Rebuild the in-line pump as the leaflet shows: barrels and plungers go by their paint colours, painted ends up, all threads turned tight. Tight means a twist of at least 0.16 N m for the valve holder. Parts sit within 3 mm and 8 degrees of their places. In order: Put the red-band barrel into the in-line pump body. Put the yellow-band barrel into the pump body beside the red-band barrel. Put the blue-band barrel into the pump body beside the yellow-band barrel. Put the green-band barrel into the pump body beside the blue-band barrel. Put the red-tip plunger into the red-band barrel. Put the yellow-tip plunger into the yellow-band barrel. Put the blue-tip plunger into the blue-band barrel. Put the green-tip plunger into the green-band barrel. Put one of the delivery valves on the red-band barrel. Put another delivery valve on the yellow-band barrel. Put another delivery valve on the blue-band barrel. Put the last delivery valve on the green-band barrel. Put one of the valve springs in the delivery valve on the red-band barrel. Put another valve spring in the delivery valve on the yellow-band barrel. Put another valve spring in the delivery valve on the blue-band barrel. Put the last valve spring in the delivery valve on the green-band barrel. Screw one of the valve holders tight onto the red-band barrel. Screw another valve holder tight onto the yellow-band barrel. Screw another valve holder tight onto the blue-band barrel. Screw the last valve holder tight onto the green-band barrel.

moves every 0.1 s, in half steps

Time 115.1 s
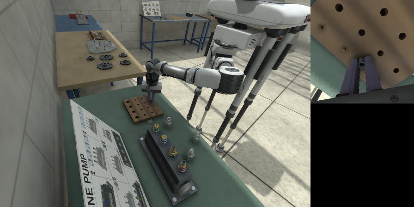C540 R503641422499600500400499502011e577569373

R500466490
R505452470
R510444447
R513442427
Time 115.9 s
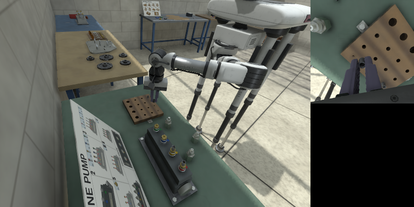C540 R507620399499600500400499502011e594561371

R516458401
R516460401
R516464401
R514466401
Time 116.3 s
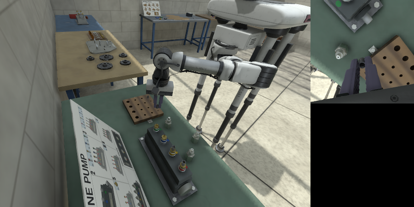C540 R511611377499600500400499502011e601559371

R515468399
R517470397
R517476399
R516482401
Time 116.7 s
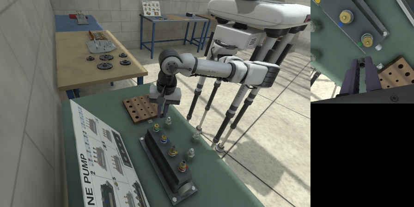C540 R516604353499600500400499502011e603559371

R514492413
R510504430
R507514452
R503520478
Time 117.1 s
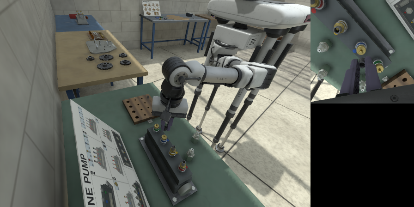C540 R518604337499600500400499502011e600560371

R499516494
R500508500
hold
hold
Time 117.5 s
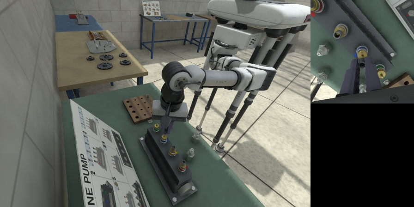C540 R518606336499600499400499502011e601561370

hold
R500506500
R500514500
R500520500
R500520502
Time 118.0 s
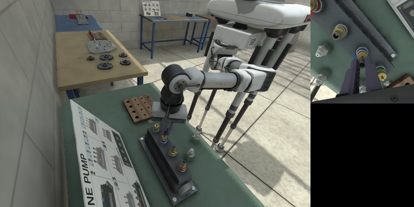C540 R518608336499600499400499502011e601563370

R500516502
R500512500
hold
R500502500
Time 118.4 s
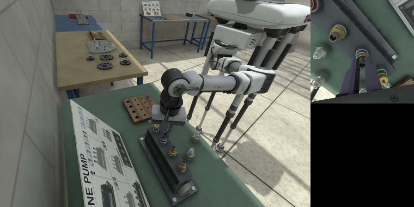C540 R518611336499600499400499502011e601564370

hold
hold
R500500500500500498514
hold
R500500500500500500500
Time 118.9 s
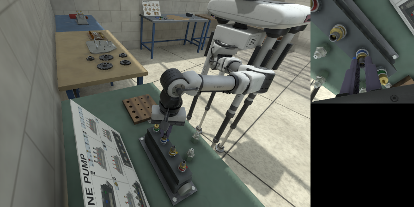C540 R518611336500600500400500502014e601564370

hold
hold
hold
R500494500
R500482500
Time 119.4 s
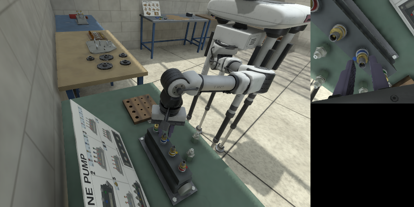C540 R518611336500600500400500502025e601564370

R497474514
R492474537
R488482563
R484496589
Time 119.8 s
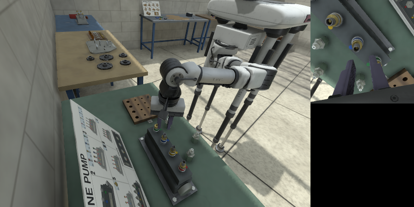C540 R517606344500600499400500502025e601561371

R480508604
R480514606
R480518606
R479522608
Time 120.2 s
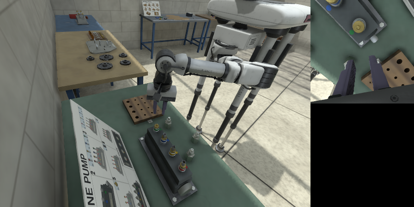C540 R512609367500600499400500502025e601560371

R479526608
R480528606
R480530604
R480532604
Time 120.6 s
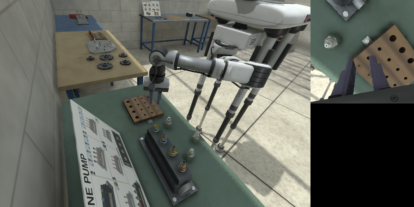C540 R508615390500600499400500502025e595560371

R480534604
R481536602
R479538602
R479542600
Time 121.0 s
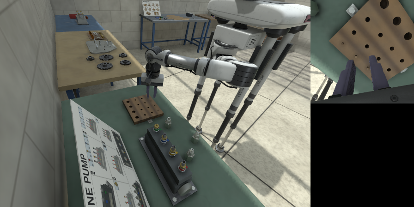C540 R503623413500600499400500502025e583561373

R483546594
R484548587
R487550565
R493552539
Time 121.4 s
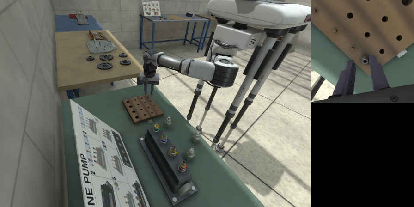C540 R499633431500600499400500502025e569564377

R496544518
R499530506
R500518500
hold
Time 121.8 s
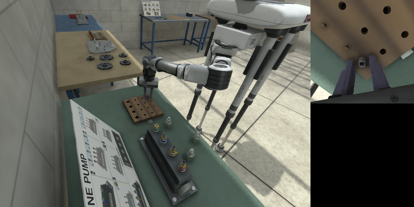C540 R499641433500600500400500502025e567568377

hold
R500500500
hold
R500500500500500500475
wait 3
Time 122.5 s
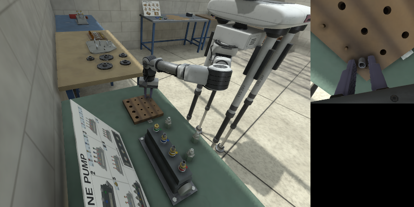C540 R499641433500600500400500502014e567568377

hold
hold
R500494500
R500482500
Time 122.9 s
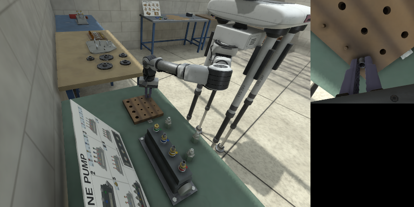C540 R499640433500600500400500502011e567568377

R500468490
R504452472
R507444450
R510442428
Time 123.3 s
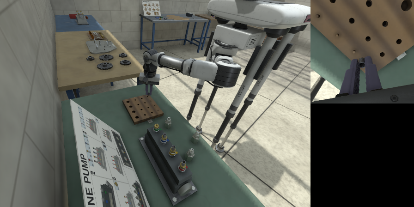C540 R500629425500600500400500502011e572563376

R511444414
R512448410
R513454409
R511456406
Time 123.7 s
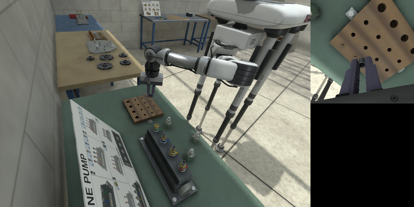C540 R503618406500600500400500502011e585560373

R512458404
R514460403
R514464403
R512464402
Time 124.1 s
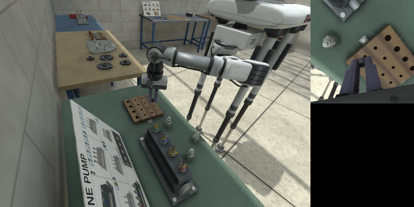C540 R506609384500600500400500502011e594558372

R512468402
R514472401
R514476403
R514480405
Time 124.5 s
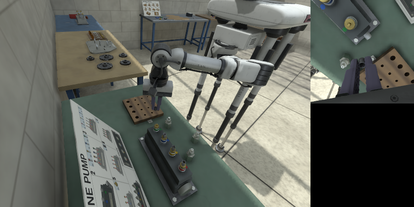C540 R509603363500600500400500502011e597558372

R511492416
R509506432
R506516456
R501518480
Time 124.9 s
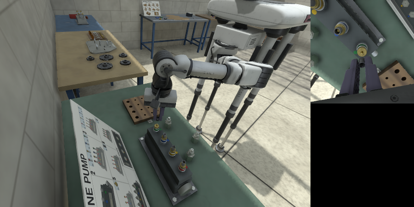C540 R511604350500600500400500502011e597560371

R499514494
hold
hold
hold
R500508502
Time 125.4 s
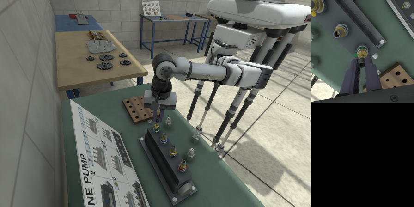C540 R511606350500600499400500502011e597560371

R500516502
R500520500
R500520500
R500516500
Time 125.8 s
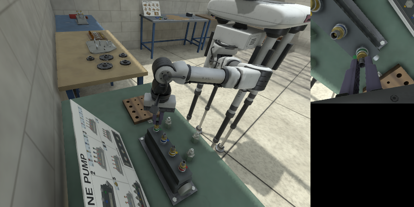C540 R511610350500600500400500502011e598562370

R500510500
R500506500
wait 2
R500500500500500500538
hold
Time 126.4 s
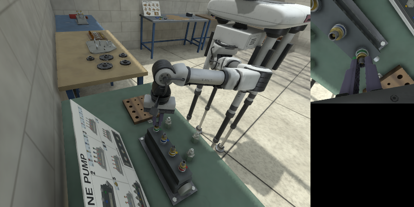C540 R511611350500600500400500502011e598563370

hold
hold
hold
hold
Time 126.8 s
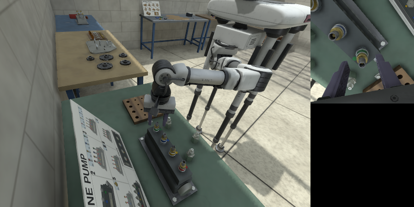C540 R511611350500600500400500502049e598563370

hold
hold
R500494500
R500482500
R509474498500494500500
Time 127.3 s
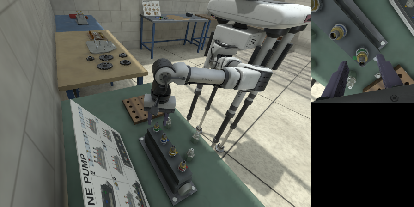C540 R511609350500600500400500502049e598562370

R523472491500484500500
R534478485500474500500
R543486483500466500500
R545494484500462500500
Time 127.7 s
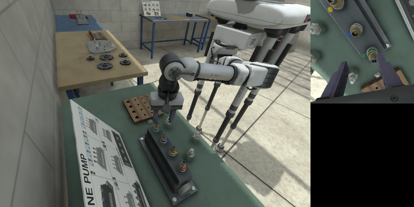C540 R518605348500600499401499484049e604559371

R545498484500462500500
R545502484500462500500
R545504484500462500500
R545508482500462500500
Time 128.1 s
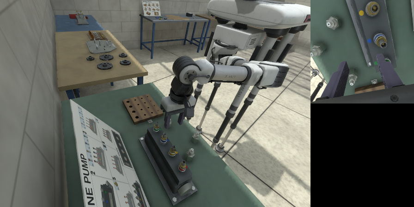C540 R528605344499600499410499456049e612558372

R543510483500464500500
R543514483500464500500
R543516483500462500500
R540520485500462500500
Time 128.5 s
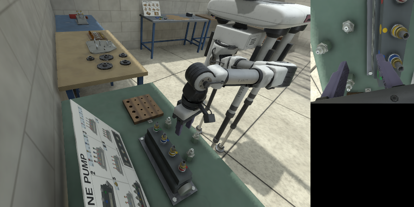C540 R537608340499600499426499433049e621558373

R538524484500462500500
R536528486500462500500
R534532487500462498500
R529534490500464500500
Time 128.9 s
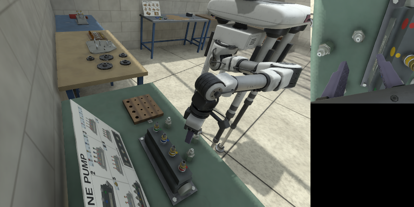C540 R545614337500600499449499414049e627560374

R525538491500464500500
R520542492500464500500
R513546495500466500500
R507542497500474500500
